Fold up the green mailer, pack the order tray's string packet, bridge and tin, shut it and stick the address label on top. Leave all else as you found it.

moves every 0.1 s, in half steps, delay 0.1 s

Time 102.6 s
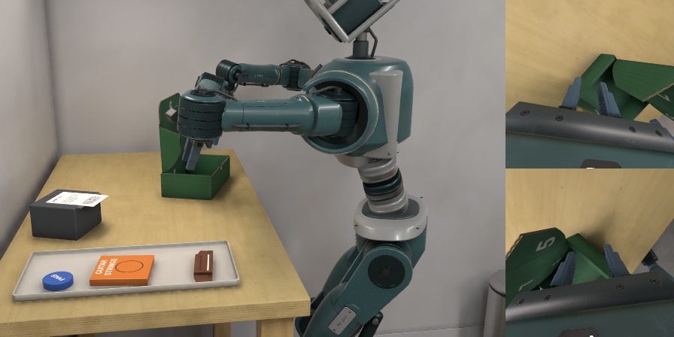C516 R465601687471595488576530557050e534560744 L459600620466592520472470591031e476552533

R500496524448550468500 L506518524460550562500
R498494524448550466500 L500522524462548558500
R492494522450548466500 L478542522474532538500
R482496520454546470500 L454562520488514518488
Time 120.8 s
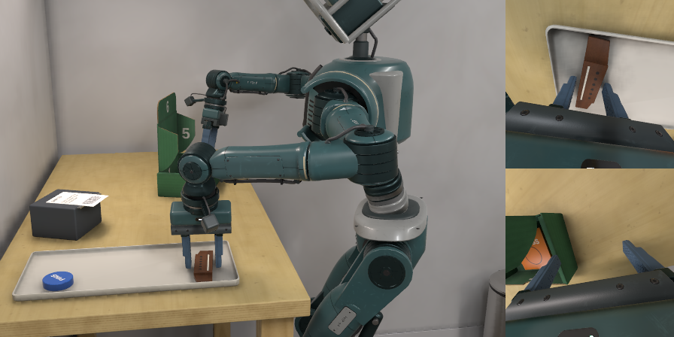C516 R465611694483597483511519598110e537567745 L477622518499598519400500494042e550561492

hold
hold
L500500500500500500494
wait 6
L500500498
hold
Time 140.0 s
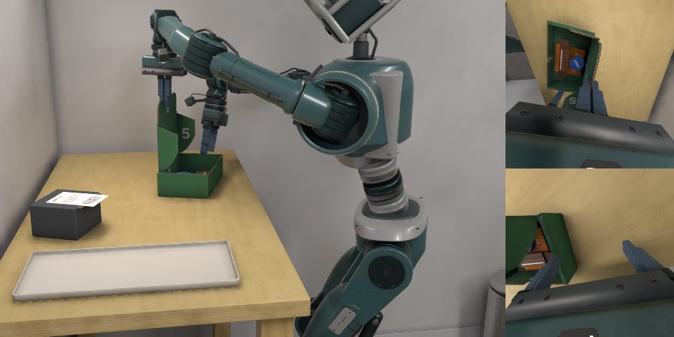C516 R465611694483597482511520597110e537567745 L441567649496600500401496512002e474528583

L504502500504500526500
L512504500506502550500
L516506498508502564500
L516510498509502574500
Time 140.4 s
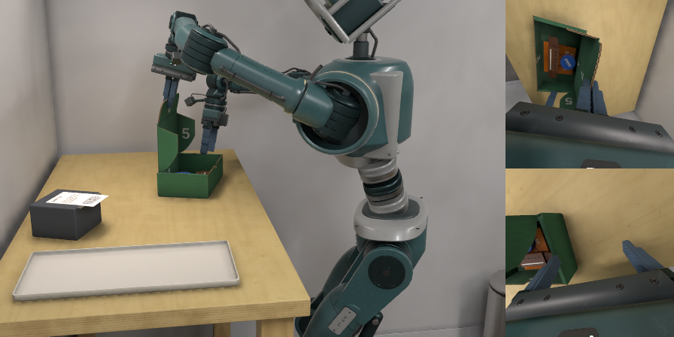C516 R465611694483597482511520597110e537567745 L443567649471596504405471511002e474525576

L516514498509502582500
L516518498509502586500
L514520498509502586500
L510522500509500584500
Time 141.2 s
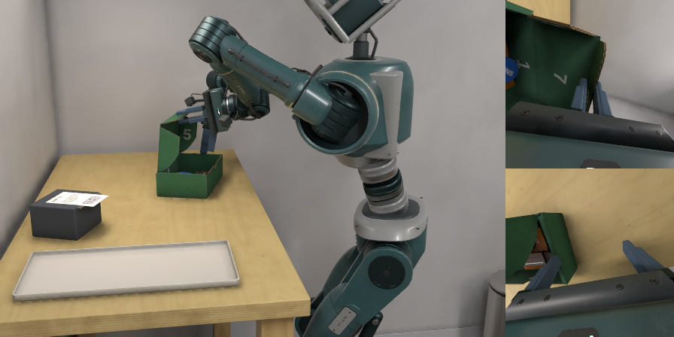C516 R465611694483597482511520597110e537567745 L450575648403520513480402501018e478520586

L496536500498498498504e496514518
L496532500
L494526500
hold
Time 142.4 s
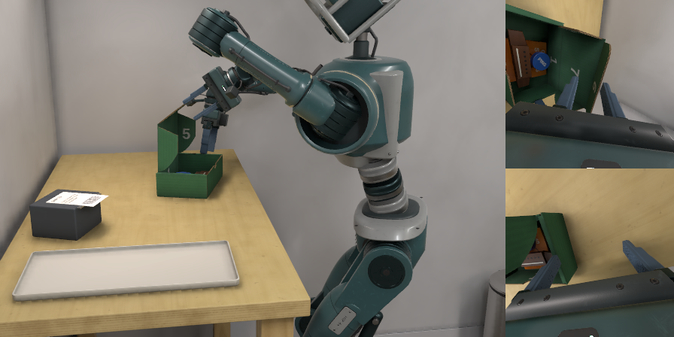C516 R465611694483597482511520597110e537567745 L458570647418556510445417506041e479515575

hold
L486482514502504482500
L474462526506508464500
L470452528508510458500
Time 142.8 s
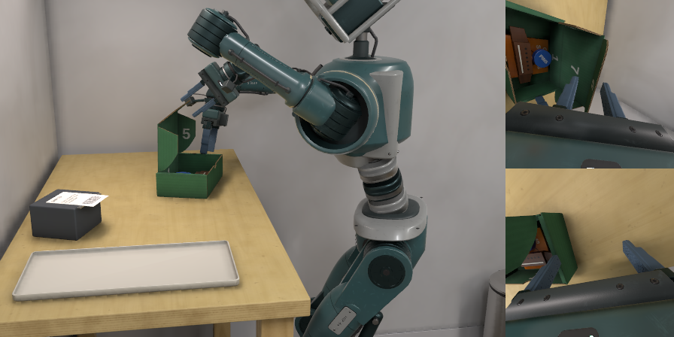C516 R465611694483597482511520597110e537567745 L456566649424563513437423507041e479516573

L470456528508512456500
L462478526510512452500
L456504522510512448500
L460532516508512458500
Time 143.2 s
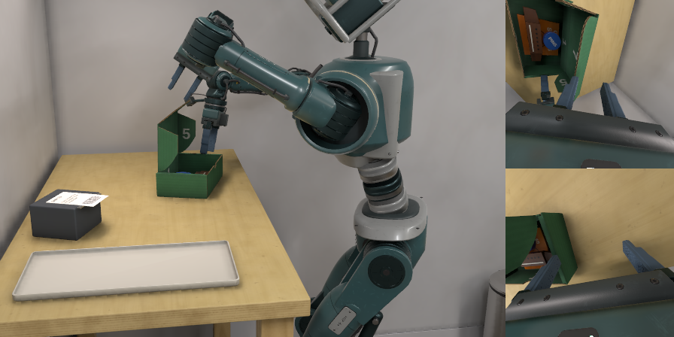C516 R465611694483597482511520597110e537567745 L448559655452584524415449508041e477520567

L472548510506508470500
L496542502504504484500
L518528498
L536528494
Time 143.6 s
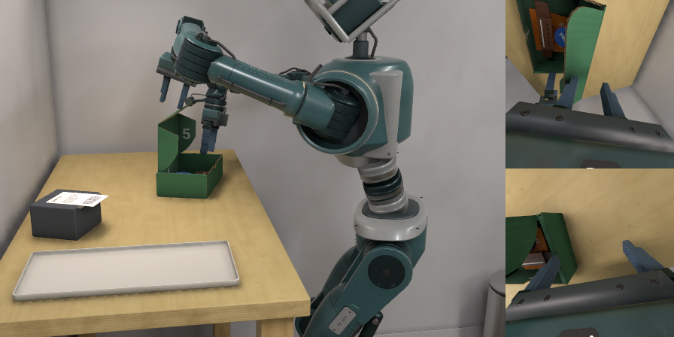C516 R465611694483597482511520597110e537567745 L445567656471591530407466511040e472529567

L542536494
L534546496
L528554496
L528556496e498508494
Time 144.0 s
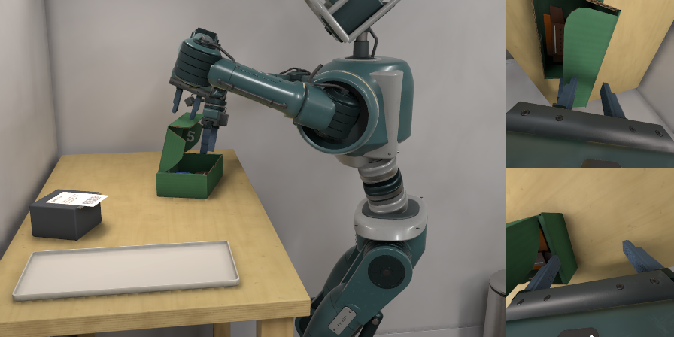C516 R465611694483597482511520597110e537567745 L453575655470591530407465511040e472531564

L530556496e498508498
L528558498
L524562498
L518560498
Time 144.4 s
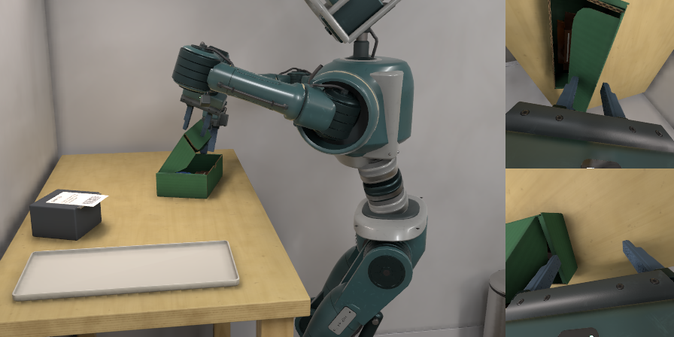C516 R465611694483597482511520597110e537567745 L460587654470591530407466511041e471533564

L514556498
L510548498500500500497
L506542500500500500508
L504536500
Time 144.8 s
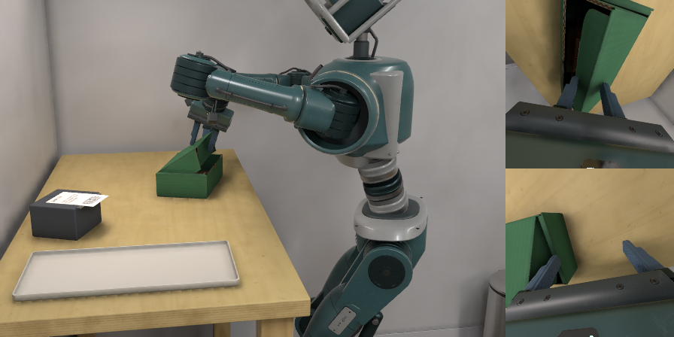C516 R465611694483597482511520597110e537567745 L464597654470590530407465511040e470538564

L508534500498500500510
L516526498498500500506
L522518498
L528524498500500498504
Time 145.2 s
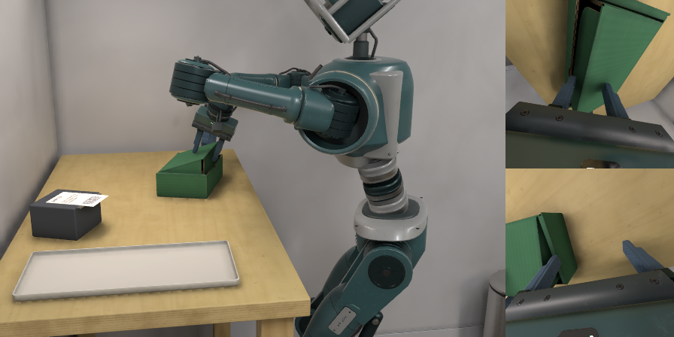C516 R465611694483597482511520597110e537567745 L467603653469590530407465511048e469540565

L526530498
L516534498
L506532500
L500520500
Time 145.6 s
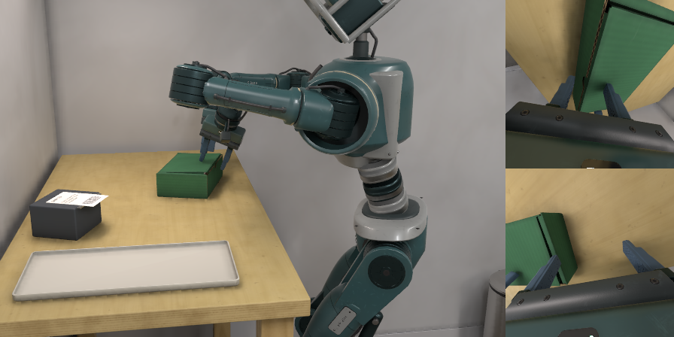C516 R465611694483597482511520597110e537567745 L472609653469590530407465511052e468543566

hold
hold
L494452482500500498476e508468472
L488408458498500500500e518442446
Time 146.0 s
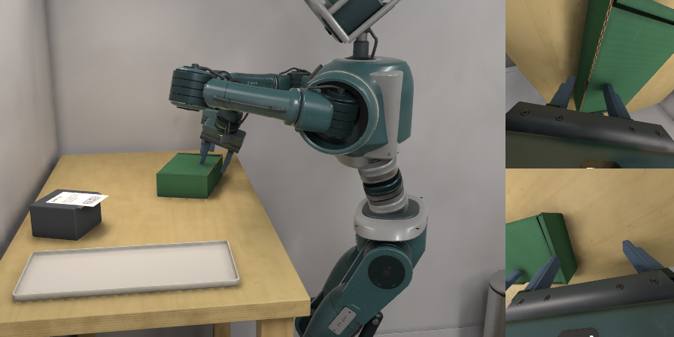C516 R465611694483597482511520597110e537567745 L472609652470591529407465511051e468544567

L469420424498500510500
L449460396496498516500
L439484384494498518500
L439492382494498516500
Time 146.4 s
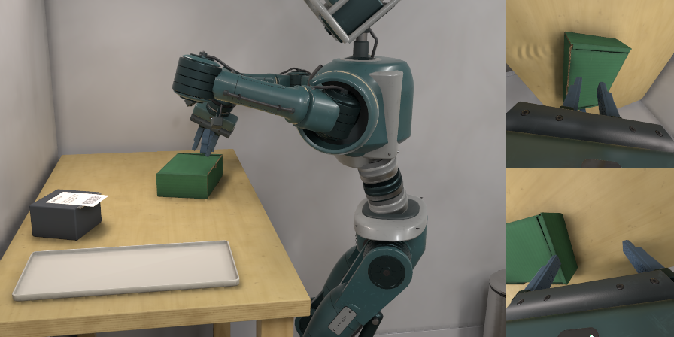C516 R465611694483597482511520597110e537567745 L464595634462588528410458511028e473536549

L435494382494498516500e555518386
L433494383494498518500e563520394
L435494384494496518500
L437494382494496516500
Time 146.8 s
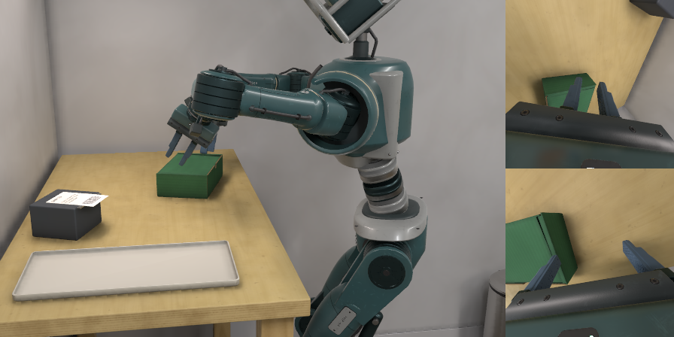C516 R465611694483597482511520597110e537567745 L450593607450583524416447512028e485540523

L441494380494498516500
L443494378494498518500
L443496380492496518500
L441502388494498518500
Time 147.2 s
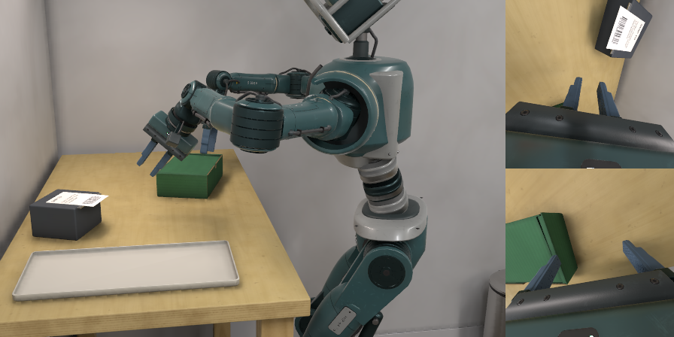C516 R465611694483597482511520597110e537567745 L437592580439577519424437513028e502550505

L435532414494498518500
L434558444494498516500
L458544474496498510500
hold
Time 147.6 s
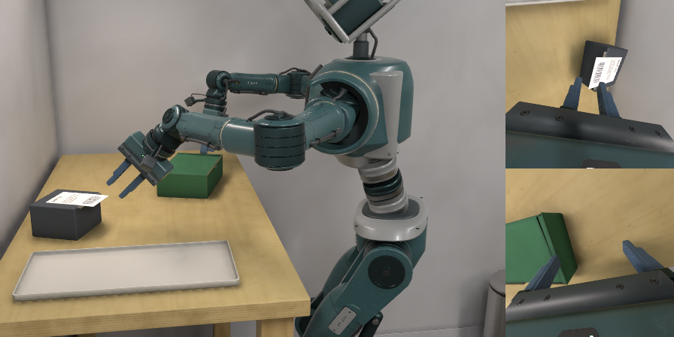C516 R465611694483597482511520597110e537567745 L424600563430570515432428515028e512556499

L500502504
L500502504
L496506504
L482518512502500502500
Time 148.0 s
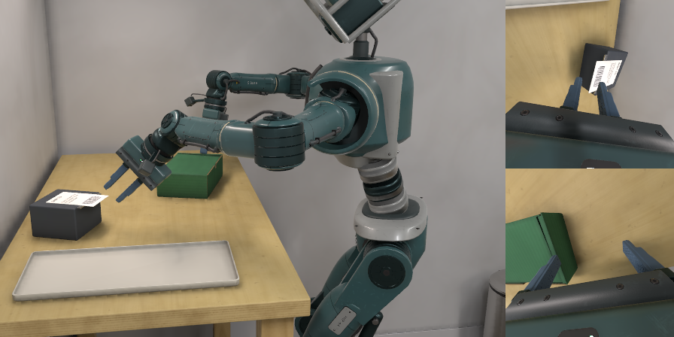C516 R465611694483597482511520597110e537567745 L424600563429569515432428514028e512557499

L468532520502500506500
L456528520e458486524
L452514516500500502496e458480528
L466498510e474490516
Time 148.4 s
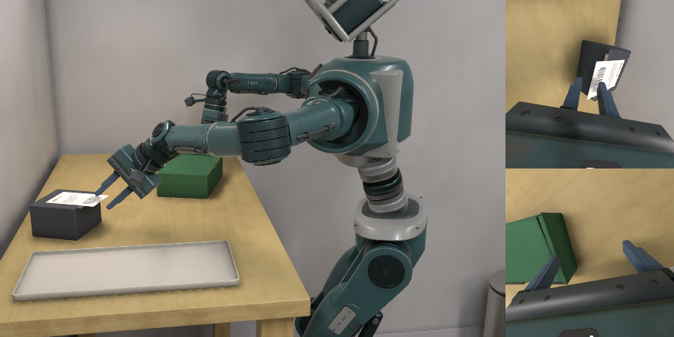C516 R465611694483597482511520597110e537567745 L416605566427567515434426514028e506555502

L482488504500500500485e490496508
L492486500e496494504
L488480500500500502485e498496502
L492492502
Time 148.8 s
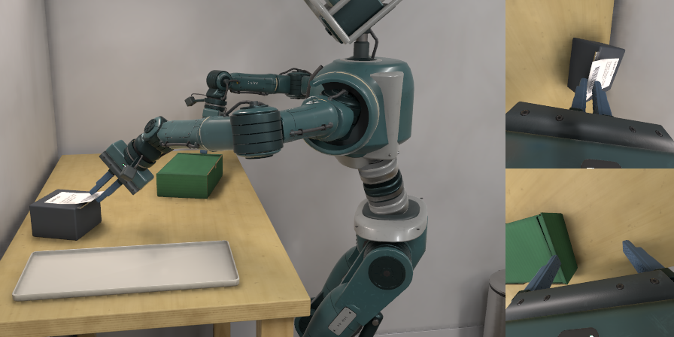C516 R465611694483597482511520597110e537567745 L412603567427567515435426514007e502553505

L498494502
L500488500
L496466502500500496500
L492440502498500494500
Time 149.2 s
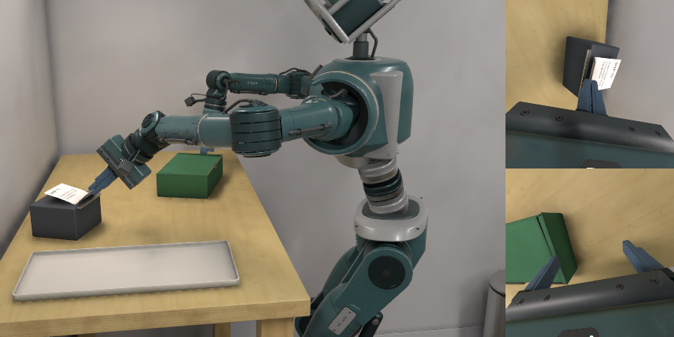C516 R465611694483597482511520597110e537567745 L411598567427566515435425513000e502553505

R502512502506500498485 L496428502498500490500
R502494502 L516424496498500488500
R502476502506500498460 L542426494496502488500
R498474492496500498460 L572442507494520484500
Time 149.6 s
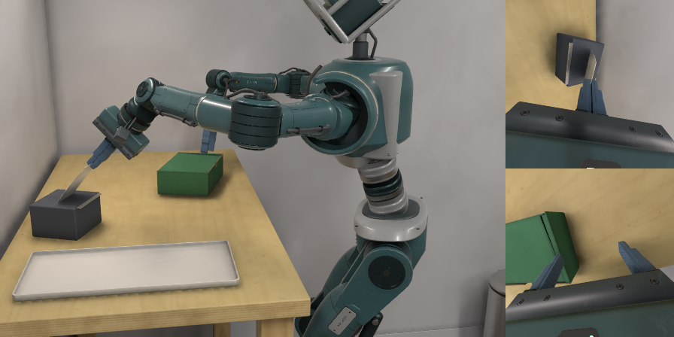C516 R465610694484597483511519598092e537567745 L413583567432572515430430515000e502549505

R494482480484498498460 L590464527494540482500
R494492476478498498460 L576486565498550488500
R492492474476498498460 L553500600500552494500
R492492476478498498460 L543506616500550498500e466472526
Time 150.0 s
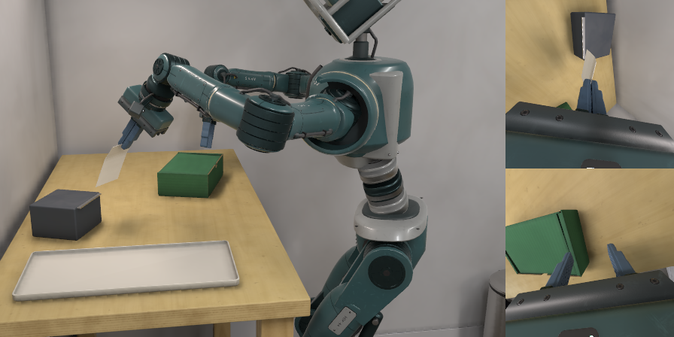C516 R464606690486594471510531595056e536567744 L430576577446578531432438538000e506549503

R492492476478498498460 L539506616502546500500
R494492474476498498460 L539504614502546500500
R494492474476498498466 L539506614502548500500
R494492474476498498500 L539506614502546500500e450476552
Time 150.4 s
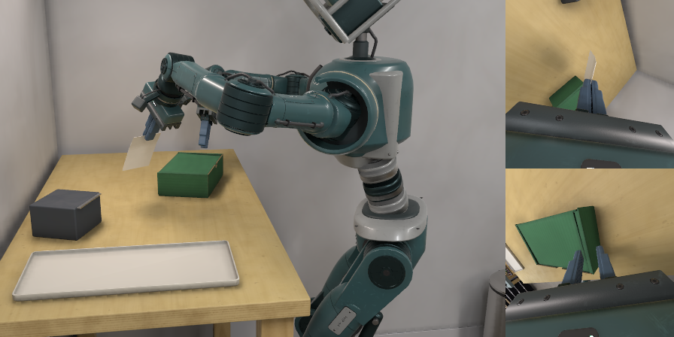C516 R462604684488588454509547588020e535569743 L439577603460578548450438560000e497543510

R494492474478498498500 L539504614502546500500e448476560
R494492476478498498500 L539504612502546500500e448482566
R494490476476498500500 L539504612502546500500e447488572
R494490476476498500500 L541504612502546500500e447496580
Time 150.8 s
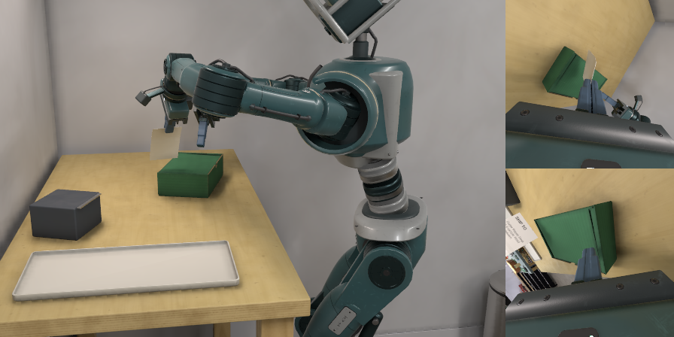C516 R461602679490579439509562578000e534573742 L447578628479578559473437573000e486539523

R494492478478498498500 L541506610502548500500e451502582
R496494486 L537522598502550500500
R498498496496500500500 L533536582504548500500
L522528546502530500500
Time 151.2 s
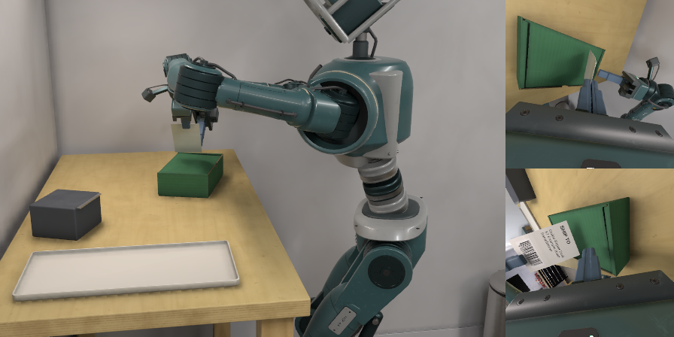C516 R460600675491571430508571570000e534576741 L456581651502577564502436577000e474539542

L506510514502510500500
hold
hold
hold
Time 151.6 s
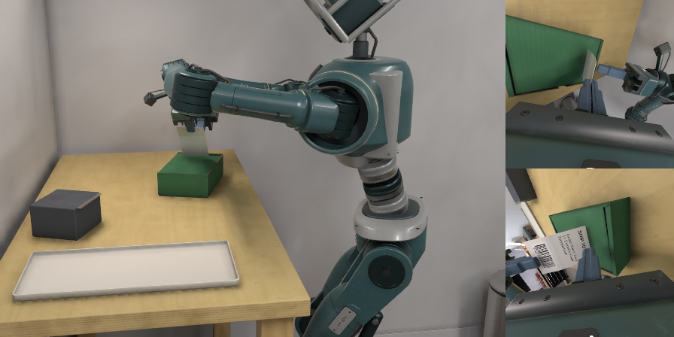C516 R460600675491570430508571570000e534576741 L458583655508576564509435576000e472543547

hold
L502498498
L502498496
L500498498
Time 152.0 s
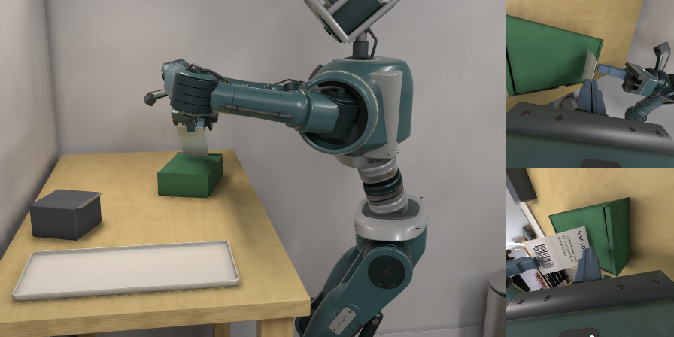C516 R460600675491570430508571570000e534576741 L458583655508576564509435576000e472543547

hold
hold
hold
L502516504498502500500
L502534504
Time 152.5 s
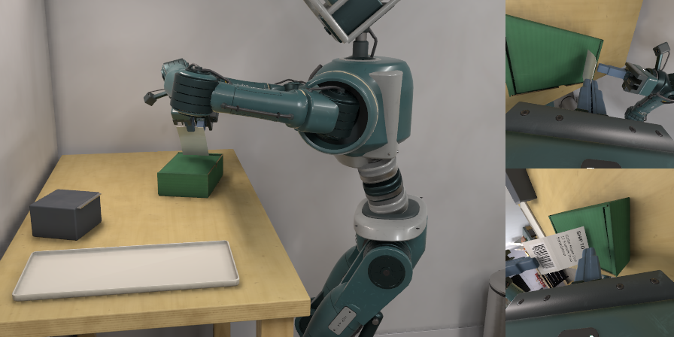C516 R460600675491570430508571570000e534576741 L458583654508576564509435576000e472543547

L498540490504500500500
R500500494 L496542472508500500500
R498492470 L496542464508500500500
R494488444500500498500 L496546466508500500500
